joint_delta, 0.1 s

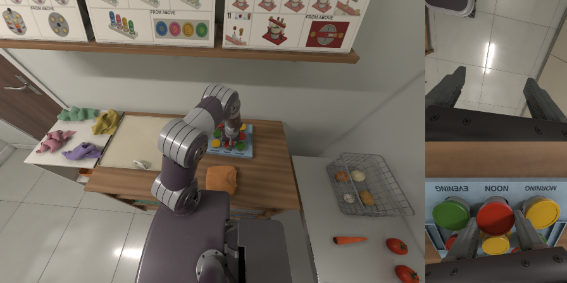R joints 119 28 51 77 17 17 -52, -117 -555 81, 2 -15 -99, 99 12 0, 56. L joints 43 16 34 99 0 31 -43, 321 431 192, 0 0 -100, 0 100 0, 94. Torso joints 806. Base. Head -86 57. Camera -56 -71 839, 4 -54 -84, -100 -7 0

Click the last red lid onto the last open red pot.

R498512501491503496499489 L500500500500500500500500 B500500500 E501500
